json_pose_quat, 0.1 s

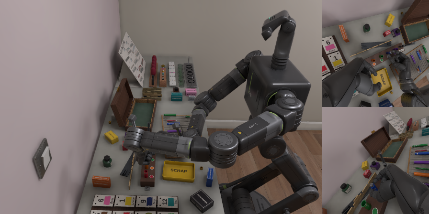R 549 78 77, 82 25 -51, 27 -96 -4, 10, tips 16 29 124, 15 65 125, 7 43 70, -10 40 62, -21 39 56. L 518 221 170, -72 -46 -52, -64 18 74, 11, tips 15 -28 124, 15 -65 125, 6 -44 74, -10 -40 66, -22 -39 60. Base. Camera 493 1087 980, 0 -83 -56, -100 -2 2
{"right": {"position": [0.549, 0.078, 0.077], "rotation": [0.083, -0.862, -0.107, -0.488], "gripper": 0.010, "thumb": [0.016, 0.029, 0.124], "index": [0.015, 0.065, 0.125], "middle": [0.007, 0.043, 0.070], "ring": [-0.010, 0.040, 0.062], "little": [-0.021, 0.039, 0.056]}, "left": {"position": [0.518, 0.221, 0.170], "rotation": [0.477, 0.630, -0.601, -0.119], "gripper": 0.011, "thumb": [0.015, -0.028, 0.124], "index": [0.015, -0.065, 0.125], "middle": [0.006, -0.044, 0.074], "ring": [-0.010, -0.040, 0.066], "little": [-0.022, -0.039, 0.060]}, "base": [0.000, 0.000, 0.000]}

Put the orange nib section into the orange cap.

{"right": {"position": [0.546, 0.077, 0.086], "thumb": [0.016, 0.028, 0.124], "middle": [0.006, 0.044, 0.074], "ring": [-0.010, 0.040, 0.063], "little": [-0.021, 0.038, 0.057]}, "left": {"gripper": 0.012, "little": [-0.021, -0.039, 0.060]}}
